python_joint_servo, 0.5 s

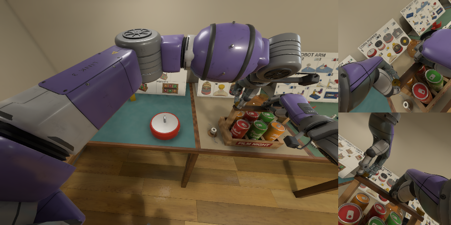R joints 77 51 -52 108 -164 29 -131, 644 -134 189, 63 28 -72, 66 31 69, 0, tips 16 52 121, 25 55 126, 6 55 126, -10 42 59. L joints 127 12 -92 84 60 -85 84, 605 -33 199, -1 -1 -100, -98 -18 1, 17, tips 14 -30 124, 24 -62 126, 6 -62 125, -10 -40 60. Torso joints 373. Base. Head 29 44. Camera 173 40 476, 63 35 -69, 49 -87 0
right.servo_j([1.346, 0.896, -0.904, 1.891, -2.859, 0.499, -2.279])
right.gripper.move(0.000)
right.move_thumb(0.016, 0.052, 0.121)
right.move_index(0.025, 0.055, 0.126)
right.move_middle(0.006, 0.055, 0.126)
right.move_ring(-0.010, 0.042, 0.059)
left.servo_j([2.218, 0.205, -1.604, 1.462, 1.051, -1.490, 1.465])
left.gripper.move(0.017)
left.move_thumb(0.014, -0.030, 0.124)
left.move_index(0.024, -0.062, 0.126)
left.move_middle(0.006, -0.062, 0.125)
left.move_ring(-0.010, -0.040, 0.060)
torso.move(0.373)
base.move(0.000, 0.000, 0.000)
head.move(0.507, 0.766)

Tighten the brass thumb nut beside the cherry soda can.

right.servo_j([1.350, 0.889, -0.922, 1.874, -2.845, 0.501, -2.286])
right.move_thumb(0.016, 0.049, 0.122)
right.move_index(0.024, 0.050, 0.125)
right.move_middle(0.006, 0.048, 0.124)
left.servo_j([2.120, 0.392, -1.471, 1.422, 1.438, -1.040, 0.239])
left.gripper.move(0.002)
left.move_thumb(0.018, -0.045, 0.120)
left.move_index(0.023, -0.053, 0.123)
left.move_middle(0.006, -0.056, 0.122)
left.move_ring(-0.010, -0.041, 0.057)
torso.move(0.371)
